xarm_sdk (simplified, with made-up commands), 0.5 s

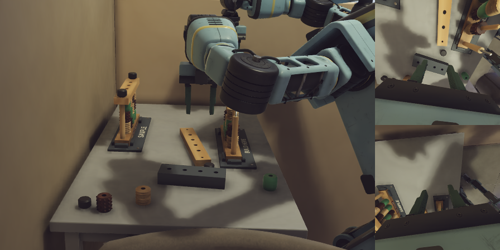R 605 -20 221, 0 1 -100, -65 -76 -1, 50. L 358 421 173, 0 -1 -100, -75 -66 1, 50. Base. Camera -374 1301 504, 63 -71 -31, -74 -67 3
right.set_servo_cartesian([605.4, -20.2, 221.2, -179.6, 0.1, -40.3])
right.set_gripper_position(389)
left.set_servo_cartesian([358.5, 421.4, 172.7, 179.7, -0.4, -48.9])
left.set_gripper_position(383)
base.move(0.0, 0.0, 0.0)

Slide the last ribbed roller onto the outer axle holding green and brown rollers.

right.set_servo_cartesian([605.5, -20.3, 221.1, -179.6, 0.1, -40.3])
left.set_servo_cartesian([343.5, 531.3, 112.9, 180.0, 0.1, -48.9])
base.move(0.0, -0.3, 0.0)
